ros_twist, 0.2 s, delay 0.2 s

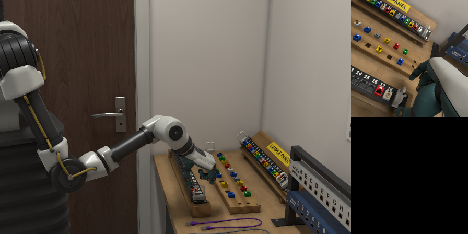R 517 -275 107, 6 17 -98, 94 -33 0, 38, tips 15 10 124, 15 84 125, 7 43 74, -10 41 66, -22 39 59. Base. Camera -139 -1315 677, 46 84 -28, 88 -47 1

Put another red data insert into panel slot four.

twist: {linear: {x: -0.047, y: -0.008, z: 0.001}, angular: {x: 0.00, y: 0.00, z: 0.00}}
gripper: {position: 0.039}
thumb: {thumb_x: 0.000, thumb_y: 0.000, thumb_z: 0.000}
index: {index_x: 0.000, index_y: 0.000, index_z: 0.000}
middle: {middle_x: 0.000, middle_y: 0.000, middle_z: 0.000}
ring: {ring_x: 0.000, ring_y: 0.000, ring_z: 0.000}
little: {little_x: 0.000, little_y: 0.000, little_z: 0.000}
cmd_vel: {linear: {x: 0.000, y: 0.000}, angular: {z: 0.00}}
